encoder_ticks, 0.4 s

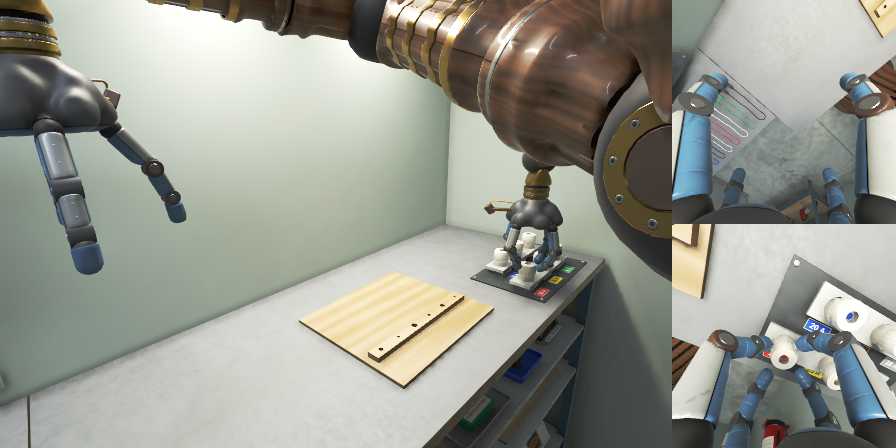R joints 93 95 -108 127 83 -72 143, 445 -506 86, 0 0 -100, -32 -95 0, 55, tips 0 -38 179, 37 0 179, 0 37 179, -37 0 179. L joints -31 108 78 108 -111 -95 10, 578 452 391, 0 0 -100, 0 -100 0, 195, tips 0 110 179, 110 0 179, 0 -110 179, -110 0 179. Torso joints 318. Base. Camera 95 468 501, 74 -61 -30, -65 -76 -5
3108,3130,814,3492,2990,1226,3675,55,0,-38,179,37,0,179,0,37,179,-37,0,179,1695,3282,2939,3276,784,968,2164,195,0,110,179,110,0,179,0,-110,179,-110,0,179,318,0,0,2048

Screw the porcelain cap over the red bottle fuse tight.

3074,3177,876,3532,3056,1204,3501,55,0,-38,179,37,0,179,1,37,179,-38,0,179,1696,3280,2941,3276,785,969,2164,195,0,110,179,110,0,179,0,-110,179,-110,0,179,319,0,0,2048
